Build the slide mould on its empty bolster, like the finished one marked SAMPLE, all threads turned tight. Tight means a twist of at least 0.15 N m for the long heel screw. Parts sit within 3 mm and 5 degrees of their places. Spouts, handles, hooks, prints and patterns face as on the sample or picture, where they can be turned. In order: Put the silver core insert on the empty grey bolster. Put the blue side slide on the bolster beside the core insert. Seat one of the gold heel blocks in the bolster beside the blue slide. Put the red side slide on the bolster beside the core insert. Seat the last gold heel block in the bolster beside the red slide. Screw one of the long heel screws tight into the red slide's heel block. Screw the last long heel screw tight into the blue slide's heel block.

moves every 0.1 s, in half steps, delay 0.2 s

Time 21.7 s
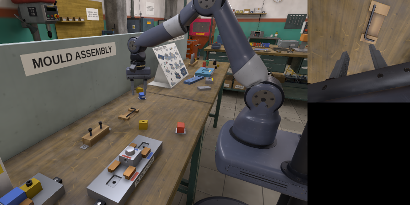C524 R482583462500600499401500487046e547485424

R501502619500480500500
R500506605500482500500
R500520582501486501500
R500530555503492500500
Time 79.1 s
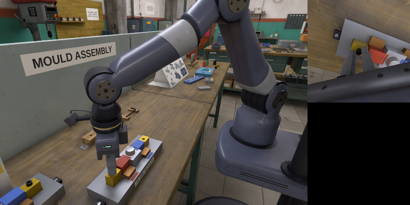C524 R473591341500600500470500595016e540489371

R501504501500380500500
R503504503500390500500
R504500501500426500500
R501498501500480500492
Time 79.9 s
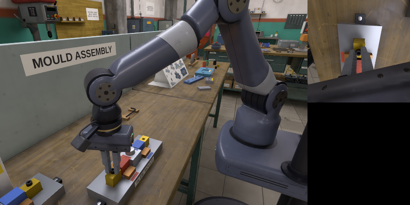C524 R473592341500600500402500519012e540489371

R501500501500620500500
R501500501501620501500
R500500503501620501500
R500500503500622500500
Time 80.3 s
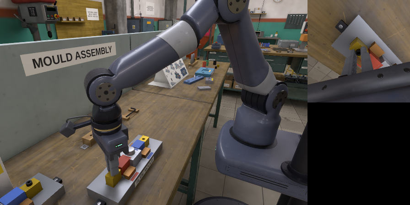C524 R473592341500600500451500587012e540489371

R500500503500620500500
R500500503501622501500
R500500503501620501500
R500500503500620500500
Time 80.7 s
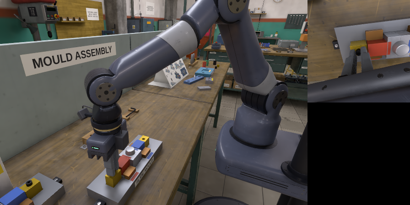C524 R473592341500600500538500593012e540489371

R500500503500620500500
R500500503501618499500
R500500503501620499500
R500500503501620501500
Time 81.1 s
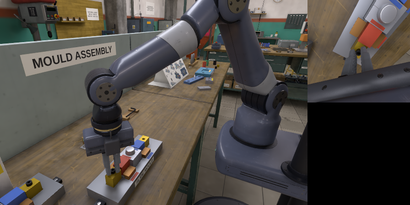C524 R473592341500600499596500529012e540489371

R500500503501620501500
R500500503501614501500
R500500503500570500500
R500500503500526500500
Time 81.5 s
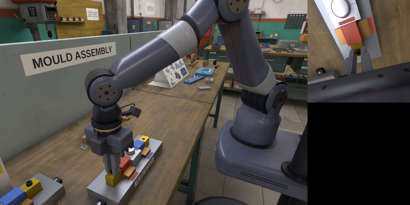C524 R473592341500600499583500444012e540489371

hold
hold
R500496503501448501510
R500494503500400500504
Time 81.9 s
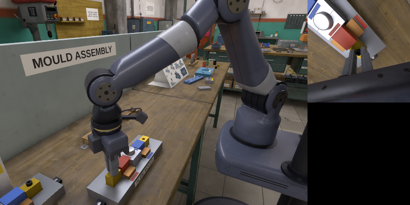C524 R473592341500600499560500420012e540489371

R501492501500382500500
R503494500500380500500
R503496500500380500500
R501498501499382501500
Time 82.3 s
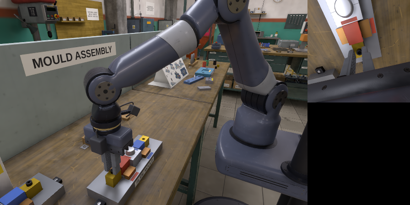C524 R473591341500600500594500467016e540489371

R501498501499380501500
R501498501500382500500
R501498501500382500500
R501498501499382499500
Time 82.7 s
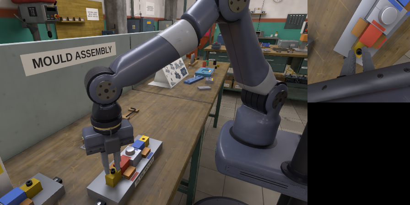C524 R473591341499600500585501553016e540489371

R503498503500382500500
R501500501500382500500
R503498500500380500500
R501498501500380500500
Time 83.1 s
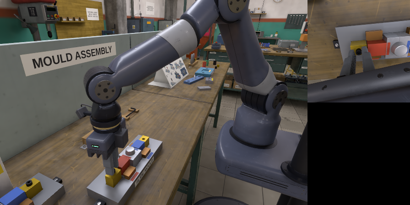C524 R473591341500600500514500599016e540489371

R501500501500378500500
R501504501500382500500
R503504500499382499500
R501504501499390499500
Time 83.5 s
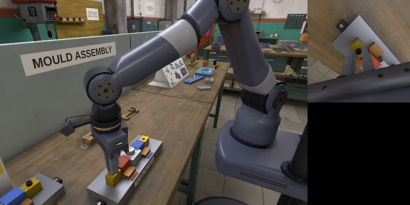C524 R473591341500600500431500572016e540489371

R501502501499428501500
R501500501499478501491
R503498503500542500500
R501498501500594500500
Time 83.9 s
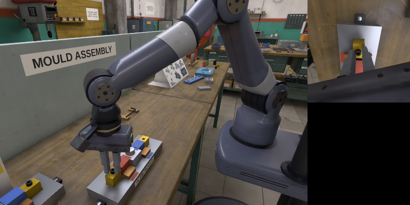C524 R473592341500600500400500507016e540489371

R501498501501616501500
R501498501501620501500
R501498501500620500500
R501498501500622500500
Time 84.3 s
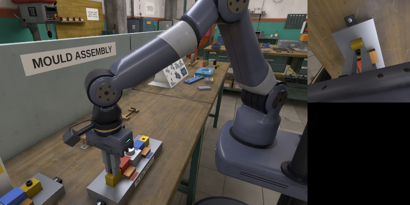C524 R473592341500600500418500557012e540489371

R500498503500622500500
R500498503500620500500
R500498503500622500500
R500498503500620500500
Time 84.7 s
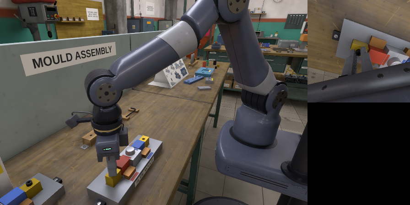C524 R473592341500600500493500600012e540489371

R500498503500618500500
R500498503501622501500
R500498503503620500500
R500498503501620499500
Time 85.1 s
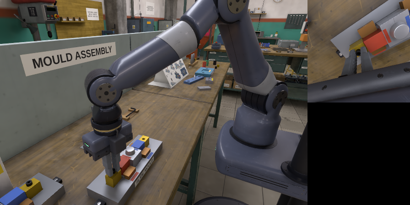C524 R473592341500600499574500567012e540489371

R500498503500620500500
R500498503501620501500
R500498503501620501500
R500498503501612501500
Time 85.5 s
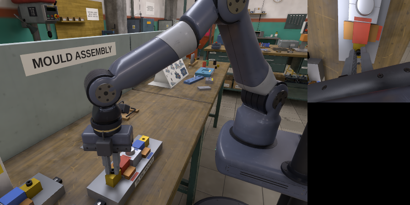C524 R473592341500600499599500485012e540489371

R500498503501572501500
R500498503501526501500
hold
hold
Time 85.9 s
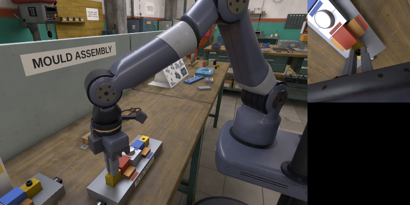C524 R473592341500600500562500422012e540489371

R500494503500450500510
R500490503500400500504
R501490501500380500500
R503494500499380501500
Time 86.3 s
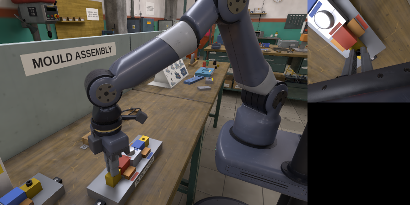C524 R473592341500600500570500429013e540489371

R501496501499382501500
R501496501500380500500
R501498501500380500500
R501500501500382500500
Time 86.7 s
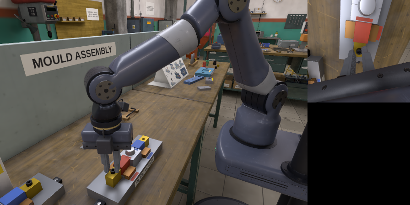C524 R473591341500600500599500510016e540489371

R501498501500380500500
R503498500499382499500
R503498500499382499500
R501500501500380500500
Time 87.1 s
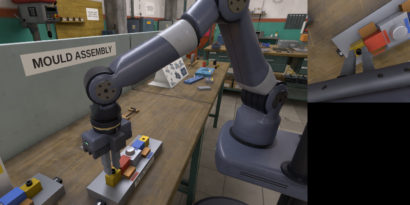C524 R473591341500600500555500584016e540489371

R501502501499382501500
R501504501499382501500
R503504503500380500500
R503504503500388500500
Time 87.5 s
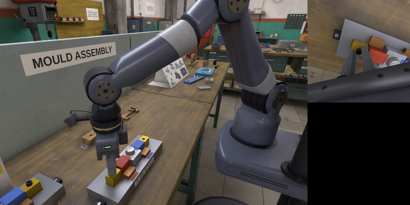C524 R473591341500600500470500595016e540489371

R501502501500428500500
R501500501500478500492
R503498500500542500500
R501498501500594500500
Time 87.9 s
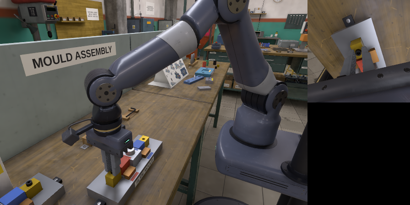C524 R473592341500600500413500550016e540489371

R500498503500616500500
R500498503500620500500
R500498503500622500500
R500498503501620501500
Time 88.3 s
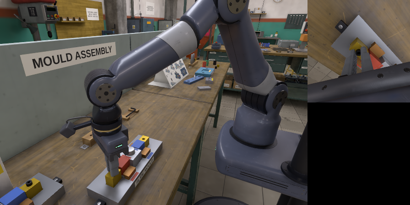C524 R473592341500600500451500587012e540489371

R500498503501620501500
R500498503500620500500
R500498503500618500500
R500498503501618499500
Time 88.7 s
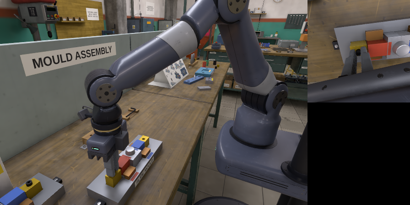C524 R473592341500600500538500592012e540489371

R500498503503620500500
R500498503501620501500
R500498503501622501500
R500498503501620501500
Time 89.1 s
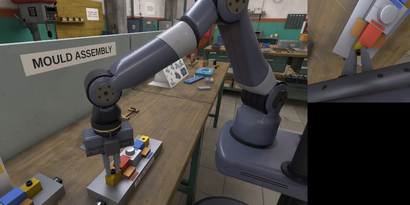C524 R473592341500600500596500529012e540489371

R500498503501618501500
R500498503500610500500
R500498503500570500500
R500498503501526501500
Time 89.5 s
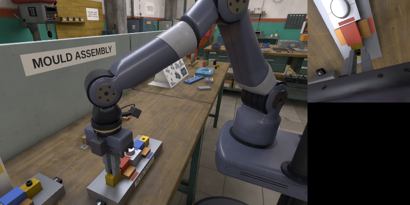C524 R473592341500600500583500444012e540489371

hold
hold
R500494503500450500510
R500490503500400500504
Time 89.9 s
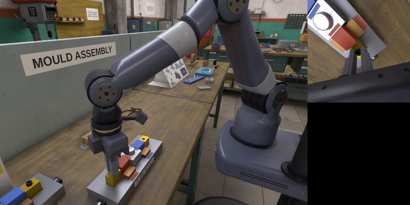C524 R473592341500600500561500420012e540489371

R501490501500380500500
R503494500499382501500
R503496500499380501500
R501496501500382500500
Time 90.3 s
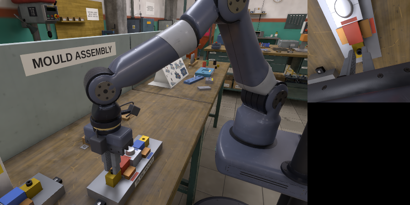C524 R473591341500600500594500466016e540489371

R501498501500380500500
R501500501500380500500
R501498501500382500500
R501498501500382500500
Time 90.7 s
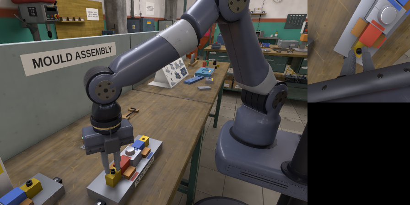C524 R473591341500600500586500552016e540489371

R501502501499380499500
R501506501499380499500
R501506501500382500500
R501504501499390501500
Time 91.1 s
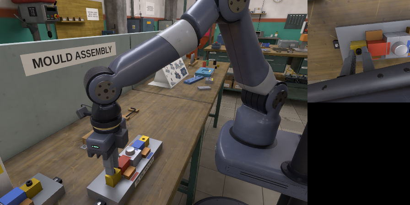C524 R473591341500600500514500599016e540489371

R501504501500426500500
R503500503500478500491
R503498500500544500500
R501498501500594500500
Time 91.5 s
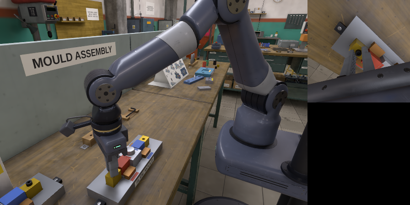C524 R473592341500600500443500582016e540490371

R501498501500616500500
R501498501500618500500
R501498501500620500500
R501498501500622500500
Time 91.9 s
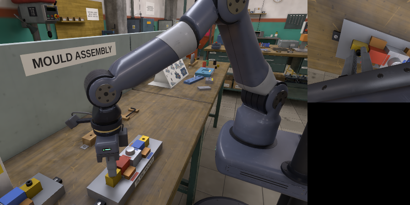C524 R473592341500600500494500600012e540490371

R501498501501620501500
R501498501501620501500
R501498501500620500500
R501498501500620500500
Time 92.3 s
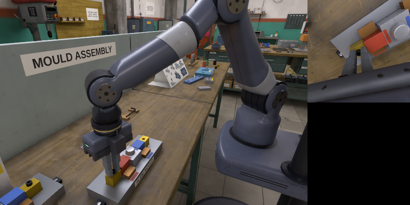C524 R473592341500600500574500567012e540489371

R501498501500620500500
R501498501500620500500
R500498500500620500500
R500498500500612500500
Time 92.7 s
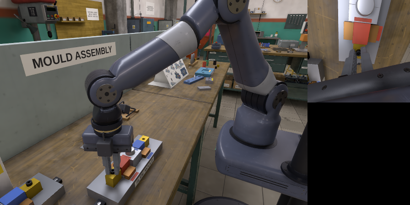C524 R473592341500600500599500485012e540489371

R500498500500570500500
R499498501500526500500
hold
hold
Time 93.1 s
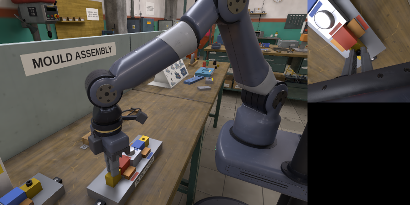C524 R473592341500600500562500422012e540489371

R499494501499450501510
R499490501499400501504
R501486501499380501500
R504490501500380500500
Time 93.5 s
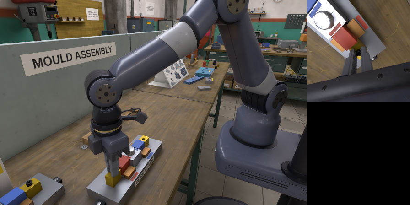C524 R473592341500600500570500429013e540489371

R501494501500382500500
R501498501500380500500
R501500501500382500500
R501500501500382500500
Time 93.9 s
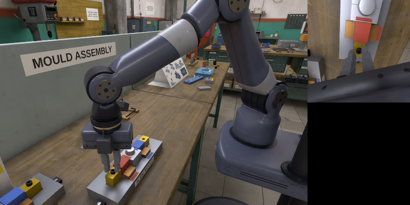C524 R473590341500600500599500510016e540489371

R501498501499382499500
R501498501499380499500
R501502501499382501500
R503506500499380501500
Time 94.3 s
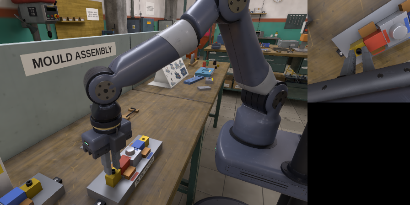C524 R473591341500600500555500583016e540489371

R503506500500382500500
R501506501500388500500
R501504501500428500500
R503500503500478500484
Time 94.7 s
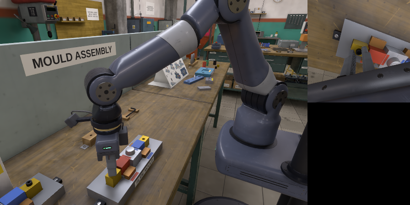C524 R473592341500600500470500596016e540489371

R503498503500542500500
R501498501500594500500
R501498501500616500500
R501498501500620500500
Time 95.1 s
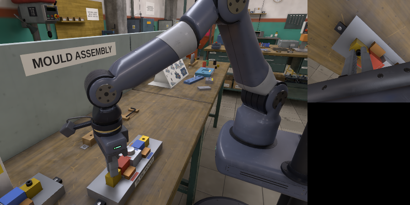C524 R473592341500600500454500589012e540489371

R501498501500620500500
R501498501500620500500
R501496501501618499500
R501496501501620499500
